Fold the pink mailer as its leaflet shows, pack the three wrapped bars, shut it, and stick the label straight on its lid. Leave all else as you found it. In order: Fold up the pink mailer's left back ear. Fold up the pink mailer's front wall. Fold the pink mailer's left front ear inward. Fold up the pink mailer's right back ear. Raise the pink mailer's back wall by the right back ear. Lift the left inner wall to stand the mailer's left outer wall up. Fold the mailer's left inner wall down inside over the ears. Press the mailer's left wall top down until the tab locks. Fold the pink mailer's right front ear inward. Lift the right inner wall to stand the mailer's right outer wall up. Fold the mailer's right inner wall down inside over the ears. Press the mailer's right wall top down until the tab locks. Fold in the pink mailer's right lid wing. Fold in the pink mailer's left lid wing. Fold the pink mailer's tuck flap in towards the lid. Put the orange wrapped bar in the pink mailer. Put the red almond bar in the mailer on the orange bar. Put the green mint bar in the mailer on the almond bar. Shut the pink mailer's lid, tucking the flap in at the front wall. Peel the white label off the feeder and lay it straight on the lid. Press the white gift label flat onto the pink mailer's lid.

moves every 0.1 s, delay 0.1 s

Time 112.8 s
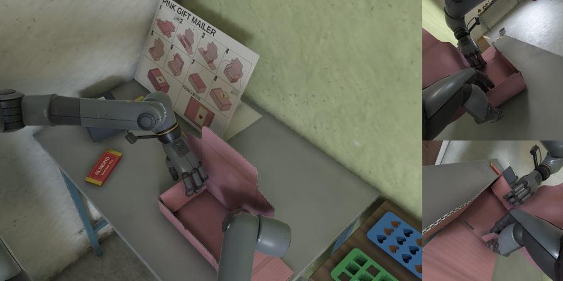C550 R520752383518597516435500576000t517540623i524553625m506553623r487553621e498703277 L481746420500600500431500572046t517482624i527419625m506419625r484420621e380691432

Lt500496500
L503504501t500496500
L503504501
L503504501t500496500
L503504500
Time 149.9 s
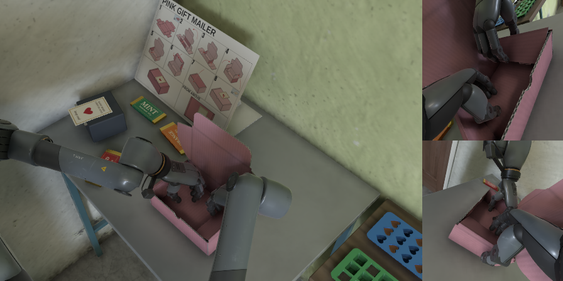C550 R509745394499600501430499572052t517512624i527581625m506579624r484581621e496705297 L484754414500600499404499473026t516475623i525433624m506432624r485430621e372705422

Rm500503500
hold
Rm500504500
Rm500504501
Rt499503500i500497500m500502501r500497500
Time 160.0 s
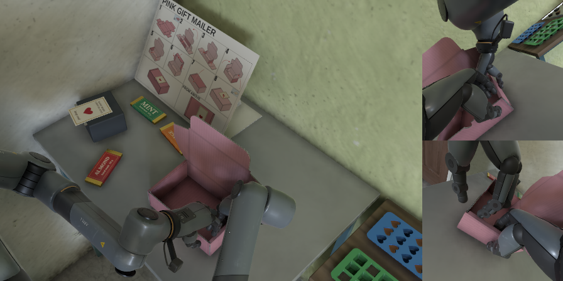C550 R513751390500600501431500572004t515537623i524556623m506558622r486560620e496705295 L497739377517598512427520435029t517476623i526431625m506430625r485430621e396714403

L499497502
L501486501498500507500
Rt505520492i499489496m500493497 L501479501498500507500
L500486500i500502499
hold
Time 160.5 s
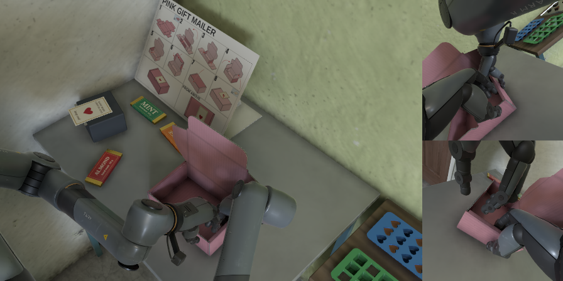C550 R513752390499600501430499572004t516537623i524556624m506558622r486560620e496706295 L496733377508599509425512434030t517476623i526428626m506430625r485430621e399712402

hold
Li500500499
R500500500500500500500
hold
R501501501
hold
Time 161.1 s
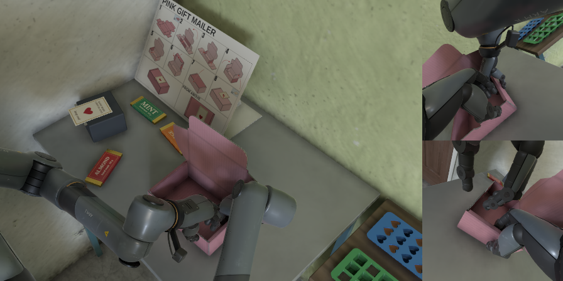C550 R513751390499600500430499571004t516537623i524557624m506558623r486560620e496705295 L496733377507599509425511434029t517476623i526430625m506430625r485430621e399712402

hold
R500501500
Rt502513496i500492497m500495498 Lt500497500i500503500m500504500r500504500
Rt501503499i500498499m500499499r500499500 Lt500496500i500504500m500505500r500505500
Rt500499500i500501500m500501500r500501500 Lt500496500i500504500m500505500r500505500
Rt500499500i500502500m500502500r500502500 Lt500496500i500504500m500505500r500505500
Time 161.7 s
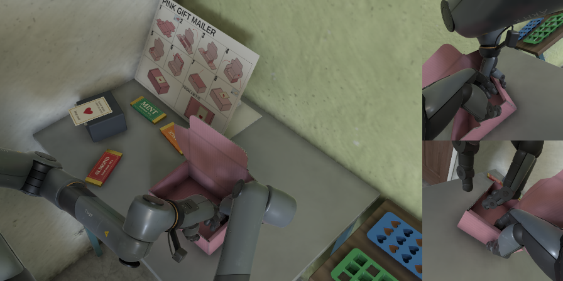C550 R513751391499600501430499572005t516536623i524557624m506558623r486559620e496705295 L496733377507599509425512434025t517474623i525432625m506433625r486433621e399712402

Rt500498500i500502500m500502500r500503500 Lt500497500i500504500m500505500r500505500
Rt500498500i500502500m500503500r500503500 Lt500497500i500504500m500505500r500505500
Rt500492500i501508500m500507501r499507500 Lt500496500i500505500m500505500r500505500
Rt501492500i501509500m500508501 Lt500496500i500505500m500505500r500505500
Rm500505501 Lt500496500i500505500m500505500r500505500
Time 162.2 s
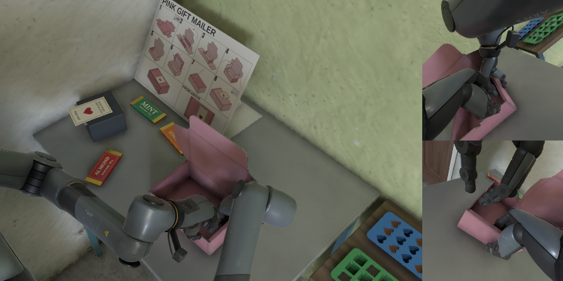C550 R513752390499600501430499572017t516530623i525563624m506564623r486565620e496706295 L496733377507599509425511434011t517468623i525439625m506441625r486441621e399712402

Rm500502501r500502501 Lt500496500i500505500m500505500r500506500
Rt500498501 Lt500496500i500505500m500505500r500505500
Lt500496500i500505500m500504500
Lt500496500i500505500
Lt500496500
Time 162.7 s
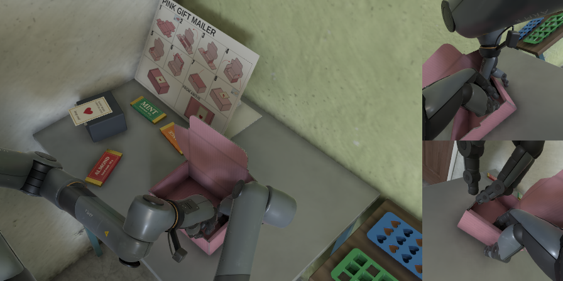C550 R513752390499600501430499572027t517525624i526569624m506568625r485569621e496706295 L496733377507599509425511434000t517462623i524446625m506448625r487448621e399712402

Rm500501500 Lt500496500
Lt500495498i500504498m500502499
R500498500 L499498502t501487495i499509496m500504498
R500494500 L497493509500503499500i499508497
R500486499 L493490520500508499500t501497499i500502499m500500499
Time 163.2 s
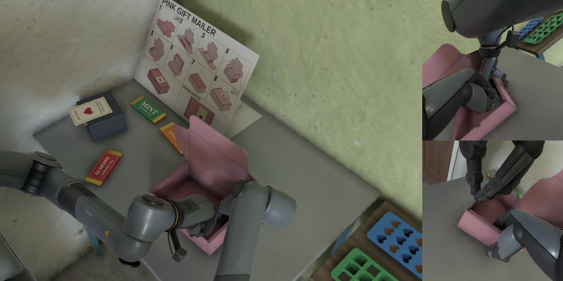C550 R513752390499600501430499572028t517525624i526569624m506569625r485569621e496705295 L496732377507599509425512434000t517459623i524449624m506450624r487448621e399712402

R499475500 L486494537498515502500t501498500
R499467501 L481499550496521506500
R499464500499501500500 L479501555496524508500m500501500e458483540
R500466498499503500500 L480506552496522507500e462480534
R500472493497508498500 L484518542497518506500
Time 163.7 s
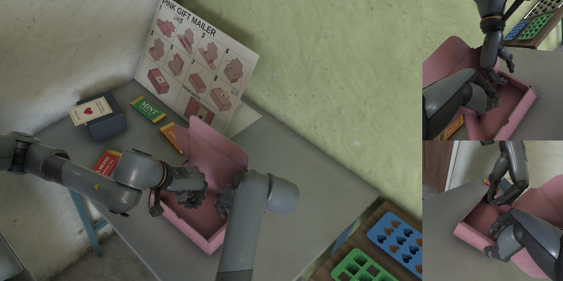C550 R513738390500600500431500572028t517525624i526569624m506569625r485569621e498703294 L488730397503600503409504459000t517459623i524448625m506449624r487448621e383708417

R500479489494513496500 L489533528498513504500
R501486487493516496500 L494547514499506502500
R504491486494515496500 L498550504
R513493484497511498500 L499533500
R522493484501506501500 L500514499
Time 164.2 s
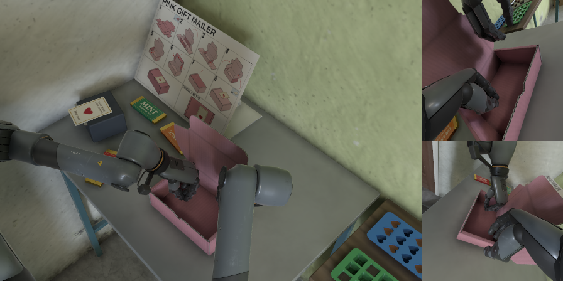C550 R514727385505599491449510585028t517525624i526569624m506569625r485569621e500701289 L483749410497600500403497477000t517459623i524448625m506449624r487448621e372706421

R529497486506498504500 Lt500498499
R533499489510491506500
R536500491512488507500
R532500493511489506500 Lt501497499
R519500495506494503500
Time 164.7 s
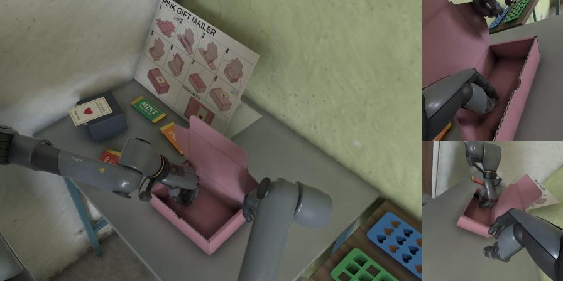C550 R531726378496600505442494581028t517525624i526569624m506569625r485569621e502698286 L483752410497600500403497477000t516460623i524448624m506450624r487448621e372708420

R508500498502498501500
hold
hold
hold
R500500500
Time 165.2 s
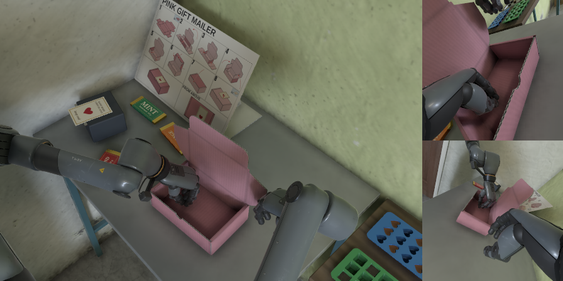C550 R535726377494599508439490579028t517525624i526569624m506569625r485569621e503697287 L483752410497600500403497477000t517459623i524448624m506450624r487448621e372708420

hold
hold
R499499499
R498498499 L499499499
R498498499
R499499499
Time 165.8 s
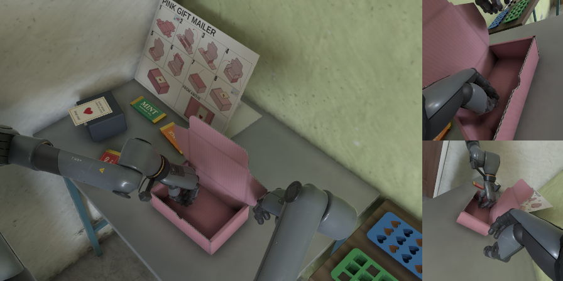C550 R534725377494599508439490579028t517525624i526569624m506569625r485569621e503697286 L483752410497600500403497477000t517459623i524448624m506450624r487448621e371708420

hold
Lt500498499
hold
L500502500
L500505500t501497499
L500507499
L500507499
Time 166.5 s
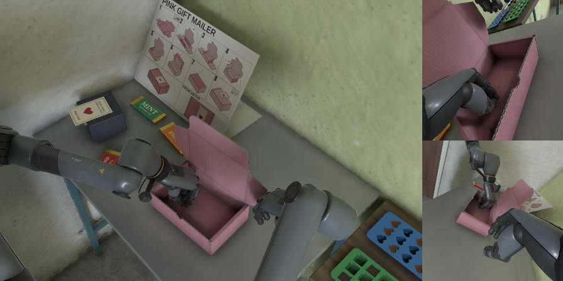C550 R534725377494599508439490579028t517525624i526569624m506569625r485569621e503697286 L483753410497600500403497477000t517460623i524448624m506450624r487448621e371708419

L499505500
hold
Lt501490497i500506498m500502499
Lt503480492i499511495m500505497
Lt504474488i499515493m500507496
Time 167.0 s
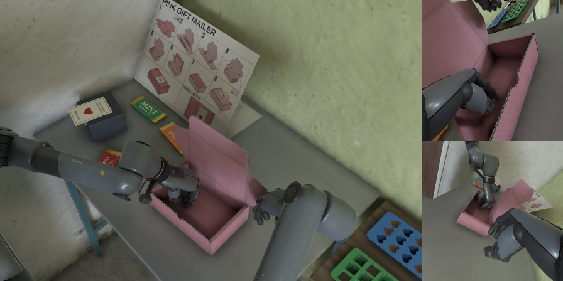C550 R534725377494599508439490579028t517525624i526569624m506569625r485569621e503697286 L483754410498600500403498477000t517460623i524449624m506450624r487448621e371708419

L499507500t504476489
L499509500
L498511500i499514494
L497512500
hold
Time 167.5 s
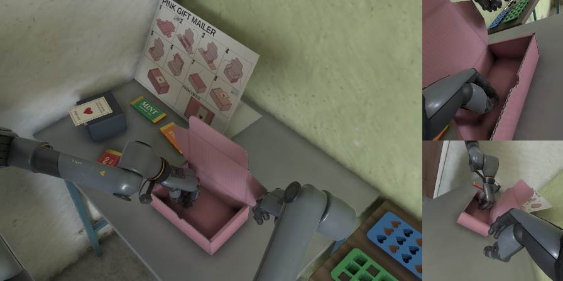C550 R534725377494599508439490579028t517525624i526569624m506569625r485569621e503697286 L483754410499600500403499477000t515457622i524451624m506450624r487448621e371708419

L497513500
hold
hold
R507501507504501503500t500506500i500498501m500495500r500495500
R513502513508504505500i500497501r501494500 L497514500
R518502517511506507500t500506500i500496501m500495500 L497515500
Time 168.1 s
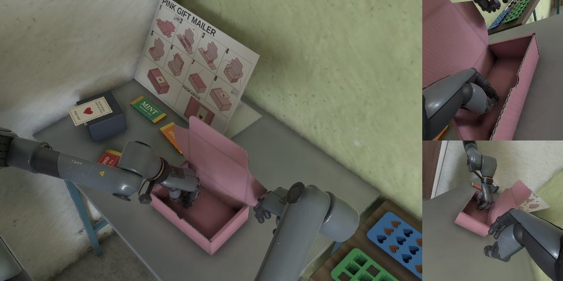C550 R536725379490599514442483580021t517529624i525567625m506566625r486565621e503698288 L483754410499600500403499477000t515457622i524451624m506450624r487448621e371708419

R520502520512506508500t500506500i499494500m500495500r501494500
R521503521513506509500t500505500i499493500m500495500r501494500
R518503522513507508500t500505500i499493500m500495500r501494500
R507503527511506507500t500506500i499493500m500495500r501494500
R494502531509504505500t500506500i499493500m500495500r501494500
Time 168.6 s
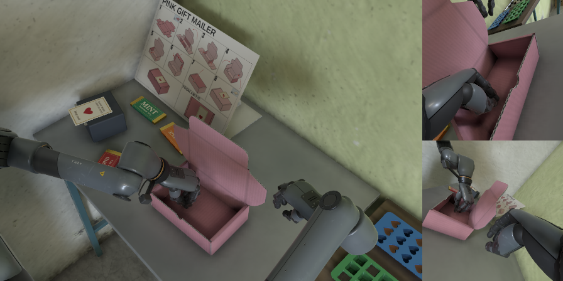C550 R543726391479590537455457579006t517536624i524558625m506559625r487557621e502698298 L483754410499600500403499477000t515457622i524451624m506450624r487448621e371708419

R483502531505503503500t500506499i499493499m500495499
R476502525m500494500r500497499
R478501509t501505498i500496498m500499499
R484501492t502512496i499492497m500498499
R489502480501500500500t502514495i499491497m500498498
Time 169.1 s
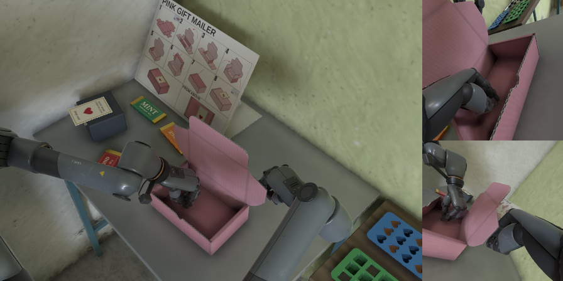C550 R533725399478588542459453578000t517542623i524552625m506553624r487552621e497704297 L483754410499600500403499477000t515457622i524451624m506450624r487448621e371708419

R490501477502500501500t501505499i500495499m500499500
R487502477502500502500t501502500i500497499m500501500
R482505480502499502500
R477506485502499502500t501503499i500496498m500500501
R474505492502499502500m500499500
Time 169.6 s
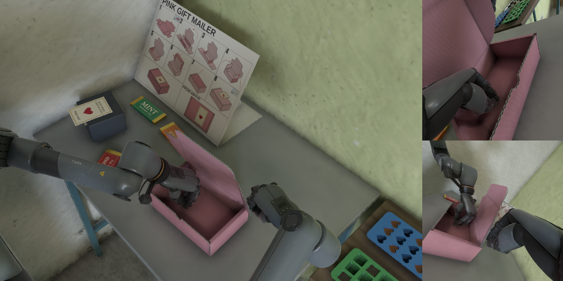C550 R524726388477586545460449576000t516542623i524553625m506554624r487552621e490711284 L483754410499600500403499477000t515457622i524451624m506450624r487448621e371708419

R474503502502499502500i500497499m500499500
R476501510t501503499
R481499517502500502500
R486497521
R492497520502500501500
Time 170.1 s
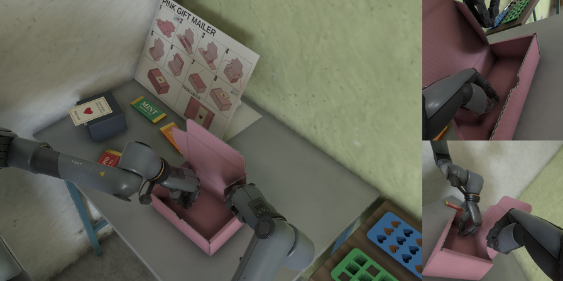C550 R512726392474584548461445574000t516542623i524553625m506552624r487552621e485715283 L483754410499600500403499477000t515457622i524451624m506450624r487448621e371708419

R497496517
R500497515502499501500r500502501
R501498515
R501500516501500501500
R502500516
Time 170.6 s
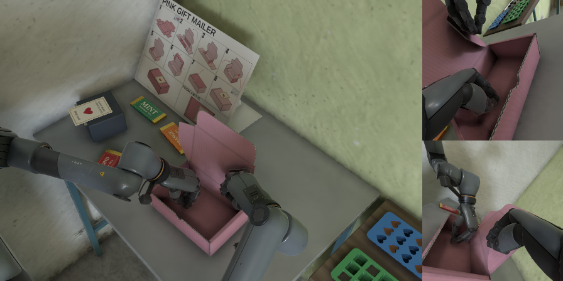C550 R511724399473582551462442572000t516542623i524553625m506553624r487549620e486714289 L483754410499600500403499477000t515457622i524451624m506450624r487448621e371708419

R503501515501500500500
R504502515501500500500
R504503511
R504502507t500502499
hold
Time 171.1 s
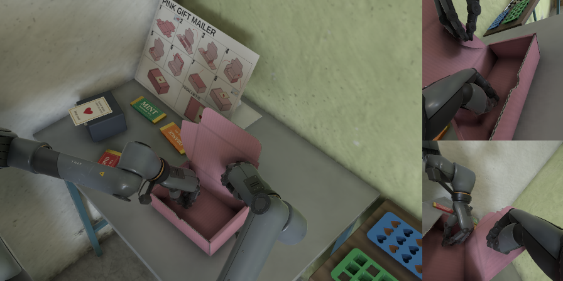C550 R512724405472581552462441571000t516542623i524553625m506553624r487549620e487713293 L483754410499600500403499477000t515457622i524451624m506450624r487448621e371708419

R502502503
hold
Rt501503499i500498499
R501502501
R498501493
R494502483498500500500
R491505471497500499500
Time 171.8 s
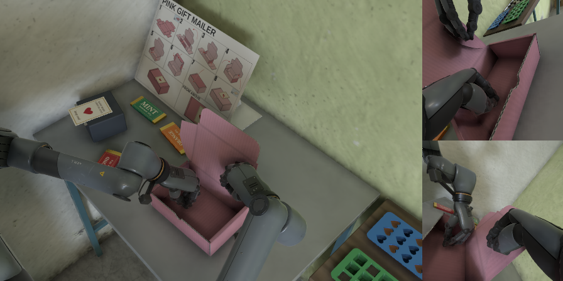C550 R510724401473581551462442572000t516542623i524553625m506553624r487551620e486714290 L483754410499600500403499477000t515457622i524451624m506450624r487448621e371708419

R489507464495501498500
R487504469489504496500
R487501479483507494500 L497513501
R488498488481510493500 L497502501
R489497492481511493500 L498487502
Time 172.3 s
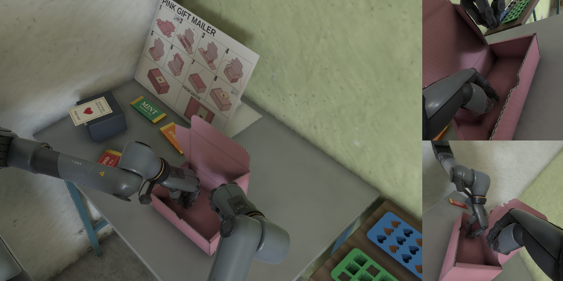C550 R504725387483591537464459584000t516542623i524553625m506553624r487551621e483715276 L483754410498600500403498477000t515457622i524451624m506450624r487448621e371708419

R489498497482512494500 L500464502500500501500
R489500503483514495500 L499446503500502501500
R491505512486517497500 L489451511500511504500
R493509521488520498500 L478465522500521507500i499514493
R493513527489521499500 L472477529499527508500
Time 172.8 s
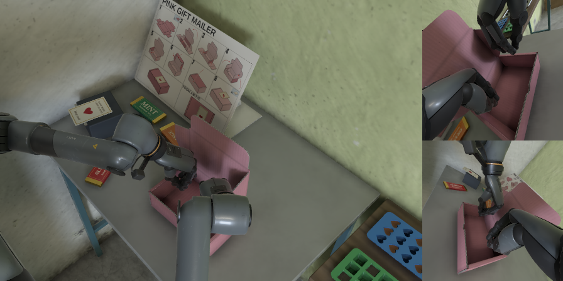C550 R499727389498600508491492599000t516542623i524553625m506553624r487551621e487713281 L478733414492600501401492492000t515457622i524450624m506450624r487448621e370699428

R493517526490520499500 L470483532499529508500
R495529517494514499500 L470487538498529503500t504484493i499510495m500504498
R498540508497507499500 L471490544495528496500t502492497i500505498m500502500
R499547502 L474494551493525488500t501501500i500501500m500499501
R499545501 L479498554491520483500t501502500i500501500
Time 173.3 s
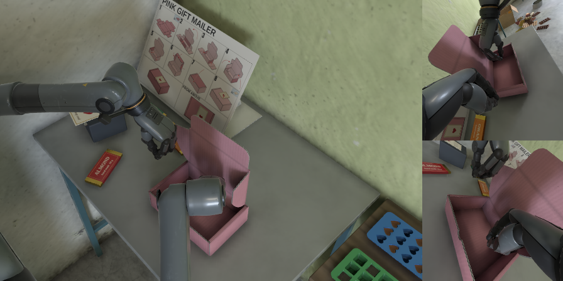C550 R497744397500600497512503599000t516542623i524553625m506553624r487551621e483716288 L463726436495600500410495542000t516458622i524449625m506449625r487448621e357686435

R499530500 L487500539493512487500i500501500
R501513500 L494501518497506494500
R501504499
hold
hold
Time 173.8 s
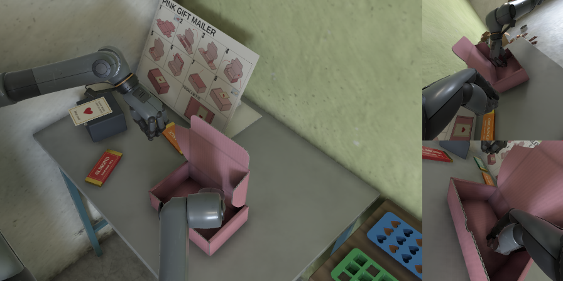C550 R497752397500600498512502599000t516542623i524553625m506553624r487551621e481718287 L460726446507600494416509553000t516460623i524449625m506449625r487448621e355686434

L500500500500500500500
hold
Lt501498499m500501499
R500501499
R500504499 Li500501499
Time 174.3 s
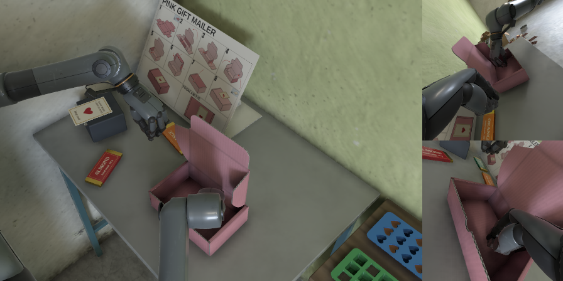C550 R497752397500600498512502599000t516542623i524553625m506553624r487551621e481718287 L460726446507600494416509553000t516460622i524449625m506450624r487448621e355686434

R500507500
R500507500
R500506500
hold
Rt501507498i500496499m500499499
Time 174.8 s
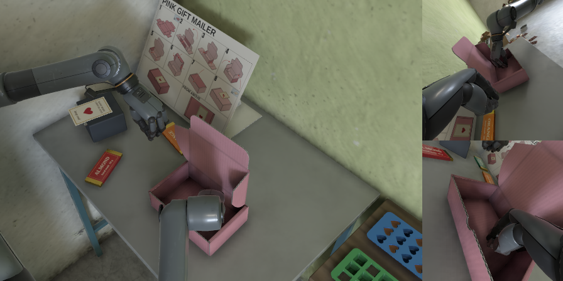C550 R497754397500600498512502599000t516541623i524552624m506553624r487551621e480718287 L460726446507600494416509553000t516460622i524449624m506450624r487448621e355686434

Rt503517493i499490496m500496498
Rt504526488i499485494m500494497
R500506499t505526488i499485493m500494497 Li500502500
R500509498t505524489 Lt501498500
R500511498
R500512498
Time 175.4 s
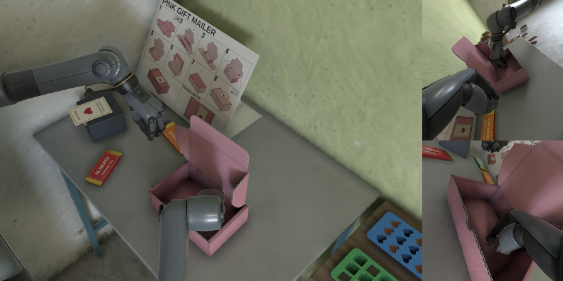C550 R497754398500600499512501599000t514545622i524550624m506552624r487551621e480718287 L459726446507600494416509553000t516460622i524449625m506450624r487448621e355686434

L501501501
R500512497
hold
hold
R500513497 L507501507498498496500
R500514497 L512500513496496491500
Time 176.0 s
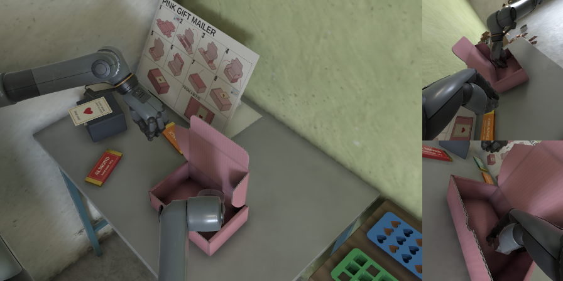C550 R497754398500600500512500599000t514545622i524549624m506552624r487551621e480718287 L460726447509599493415512552000t516460623i524449625m506450624r487448621e355687434

L516501517494494488500
L518501519493494487500
L520502520493494486500
L522502518493494486500
L527502508494494488500
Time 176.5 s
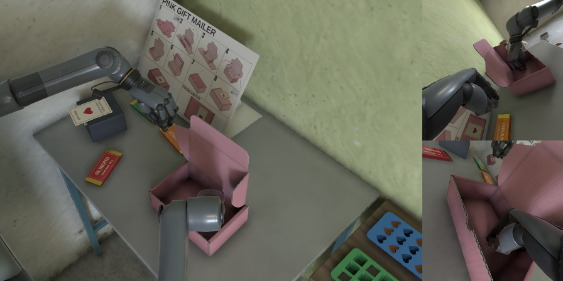C550 R497754398500600500512500599000t514544622i524549624m506552624r487551621e480718287 L469726455532594485416535541000t516460623i524449625m506450624r487448621e358692432

L532501496496495490500t501497500i500502499
L533501483498497495500
L529501477
L512501478500500500500t501498499
L493501483m500501500
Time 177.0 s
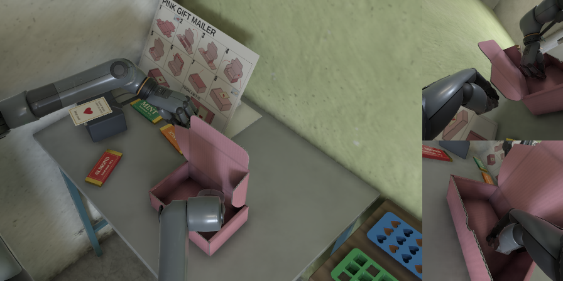C550 R497754398500600500512500599000t514545622i524549624m506552624r487551621e480718287 L484726447543588482418547534000t516459623i524448625m506449624r487448621e366698428

L481501487499500499500e474502497
L478501488499500498500e471501495
L479503484499500498500
L482504479499500498500
L488505476498500498500
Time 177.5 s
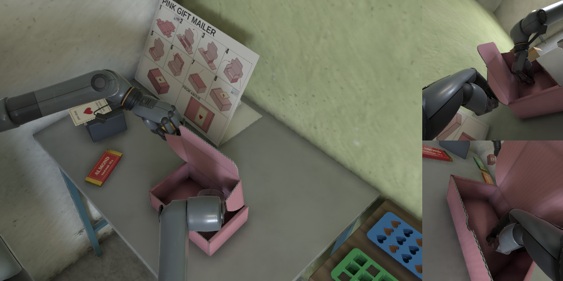C550 R497754398500600499512501599000t514544622i524549624m506552624r487551621e480718287 L473726439546587482420550533000t516460623i524448625m506450624r487448621e351700425

L494505474498501498500
L503503474498501498500
L512501476499501498500
L519499481499501498500
L522496487499500497500
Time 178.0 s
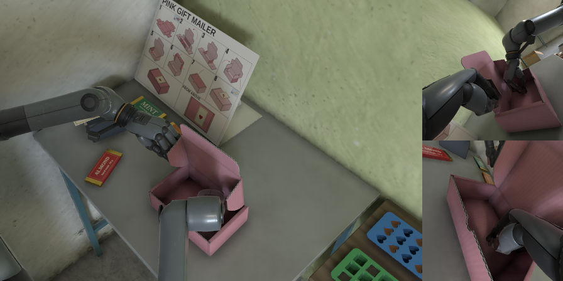C550 R497754398500600499512501599000t514544622i524549624m506552624r487551621e480718287 L475727427550584480422554533000t516460623i524449625m506451624r487448621e349703421

L520496492499500498500
L517497497499500499500
L517497499499501499500
L517498500499501499500
L517499501500500499500
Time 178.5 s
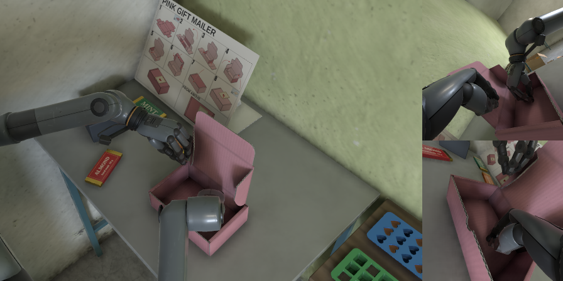C550 R497754398500600499512501599000t514544622i524549624m506552624r487551621e480718287 L483724424553582478424557532000t516460623i524449625m506450624r487452620e356704422

L516500503500500499500
L516500504
L515502505499500499500
L512502504
L508502504
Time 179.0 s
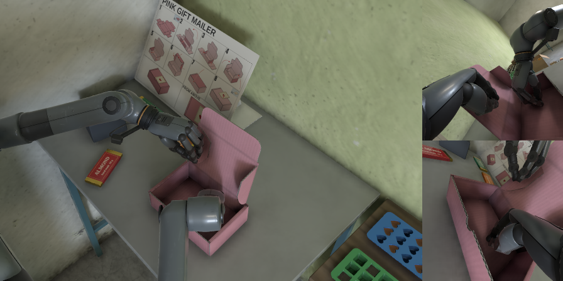C550 R497754398500600500512500599000t514545622i524549624m506552624r487551621e480718287 L490724425554581477425559531000t516460623i524449625m506450624r487452620e362705422

hold
hold
hold
L492502496501500501500
R500515497 L479502489501500503500
L466505484502499507500
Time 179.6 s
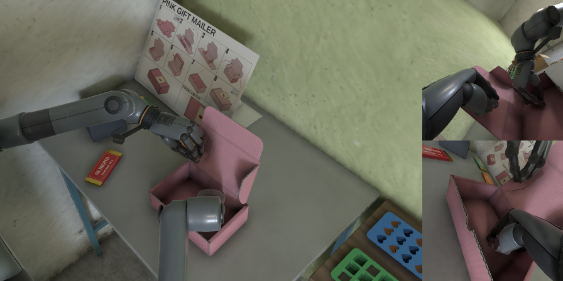C550 R497754398500600500512500599000t514545622i524549624m506552624r487551621e480718287 L487724424554582478425558532000t516460623i524449625m506450624r487449621e358705422

L461506482503496511500
L470504481505492518500
L483497482507489523500
L493489486506485524500
L497483490505481522500
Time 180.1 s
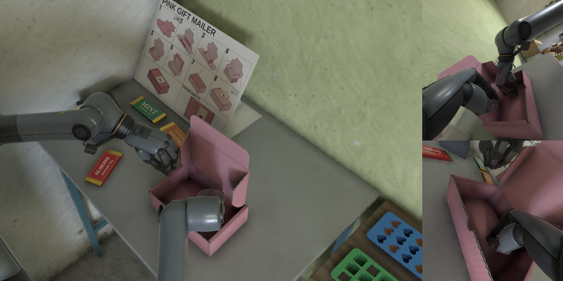C550 R497754398500600500512500599000t514545622i524549624m506552624r487551621e480718287 L471724414530595491408531524000t516460623i524449625m506450624r487449621e349700424

L503472496502476516500
L508461500500473511500
L511457501499471509500
L513457502499471508500
L519458506499471506500
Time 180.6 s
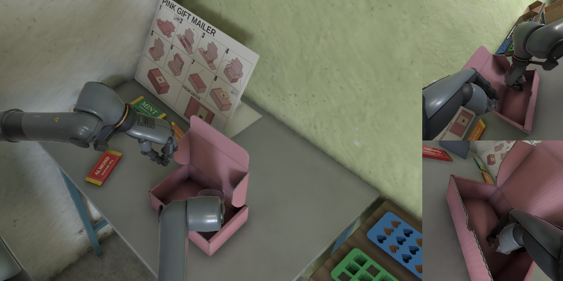C550 R497754398500600500512500599000t514545622i524549624m506552624r487551621e480718287 L472706412507600500403507478000t516460623i524449625m506450624r487449621e369698428

L528460510500471504500
L538464515501473501500
L545470520502476498500
L547480525503479497500
L544490527502484498500
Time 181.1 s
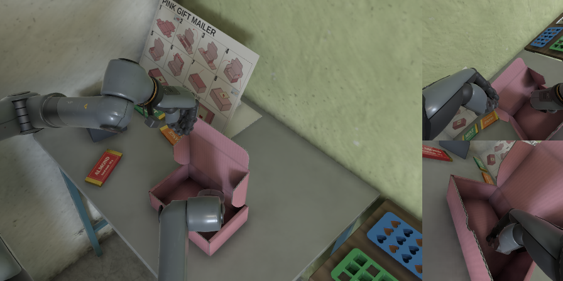C550 R497754398500600500512500599000t514545622i524549624m506552624r487551621e480718287 L490687420504600503424505435000t516460623i524449625m506450624r487449621e399686428

L530498521501491499500
L514503512
L505505506
hold
hold
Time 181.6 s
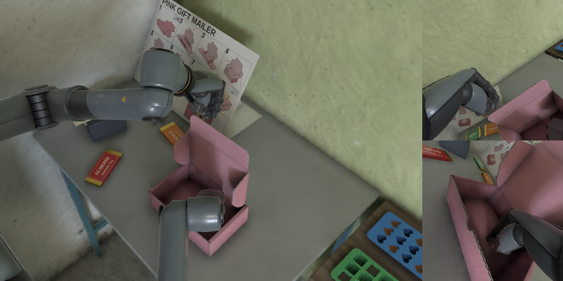C550 R497754398500600500512500599000t514545622i524549624m506552624r487551621e480718287 L500685426504600505433507427000t516460623i524449625m506450624r487449621e404683427

hold
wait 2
L502502502
L503503503
hold
hold
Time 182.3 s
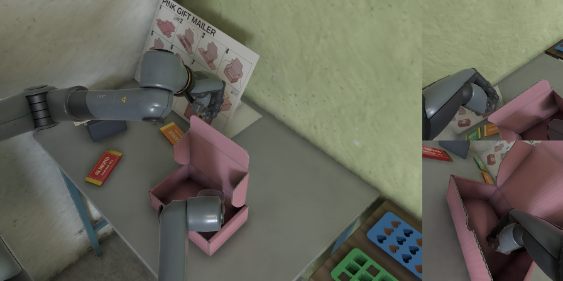C550 R497754398500600500512500599000t514545622i524549624m506552624r487551621e480718287 L500686427505600505432507427000t516460623i524449625m506450624r487449621e404683427

hold
L503506503
L503509504
L503507503
L502503502
